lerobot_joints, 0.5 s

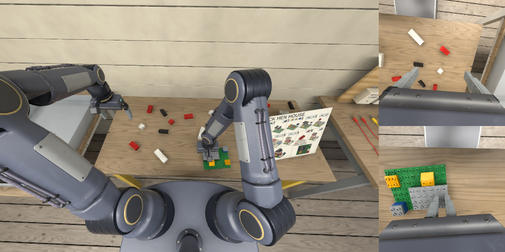R joints -25 61 -14 116 -37 12 49, 368 -86 51, 0 0 -100, -10 100 0, 14. L joints 1 18 -14 98 -17 61 -6, 437 345 307, 0 0 -100, 0 100 0, 110. Torso joints 573. Base. Camera 44 3 834, 55 1 -83, 2 -100 0
{"right_j1.pos": -25.0, "right_j2.pos": 61.2, "right_j3.pos": -13.6, "right_j4.pos": 116.1, "right_j5.pos": -36.7, "right_j6.pos": 12.0, "right_j7.pos": 48.7, "right_grip.pos": 13, "left_j1.pos": 1.0, "left_j2.pos": 18.1, "left_j3.pos": -14.4, "left_j4.pos": 97.9, "left_j5.pos": -17.3, "left_j6.pos": 60.5, "left_j7.pos": -6.5, "left_grip.pos": 100, "t1.pos": 573.1, "forward.pos": 0.0, "left.pos": 0.0, "turn_left.pos": 0.0}

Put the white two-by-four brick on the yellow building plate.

{"right_j1.pos": -24.7, "right_j2.pos": 51.9, "right_j3.pos": -10.2, "right_j4.pos": 118.5, "right_j5.pos": -34.8, "right_j6.pos": 19.6, "right_j7.pos": 46.3, "right_grip.pos": 74, "left_j1.pos": 1.0, "left_j2.pos": 18.1, "left_j3.pos": -14.4, "left_j4.pos": 97.9, "left_j5.pos": -17.3, "left_j6.pos": 60.5, "left_j7.pos": -6.5, "left_grip.pos": 100, "t1.pos": 573.2, "forward.pos": -0.1, "left.pos": 0.0, "turn_left.pos": 0.0}
